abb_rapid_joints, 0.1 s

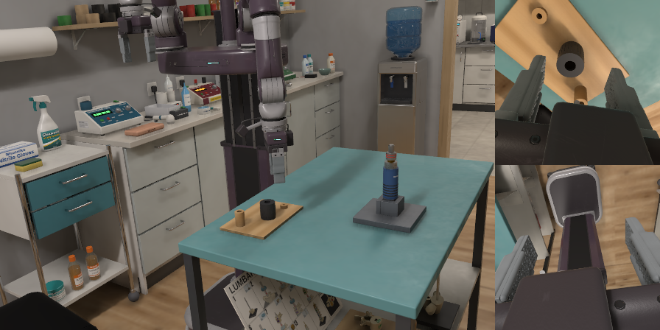R joints -23 5 14 118 0 42 23, 344 -66 444, 0 0 -100, 0 -100 0, 94. L joints 36 57 29 80 -2 14 93, 379 421 134, -1 0 -100, 80 60 -1, 64. Torso joints 976. Base. Camera 1405 1013 537, -79 -53 -30, -53 84 -7
T_ROB_R: MoveAbsJ [-23.3,5.4,14.0,118.5,-0.1,42.2,23.4], vmax, fine, tool0;
T_ROB_R: g_MoveTo 94.0;
T_ROB_L: MoveAbsJ [35.8,56.9,28.9,80.0,-1.9,14.3,93.2], vmax, fine, tool0;
T_ROB_L: g_MoveTo 63.8;
Set_torso [975.9];
Set_base [0.0,0.0,0.0];

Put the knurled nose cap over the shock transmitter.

T_ROB_R: MoveAbsJ [-23.4,5.4,14.0,118.5,0.0,42.2,23.4], vmax, fine, tool0;
T_ROB_L: MoveAbsJ [32.6,60.5,29.3,77.6,0.1,12.7,102.8], vmax, fine, tool0;
Set_base [0.0,0.1,0.0];
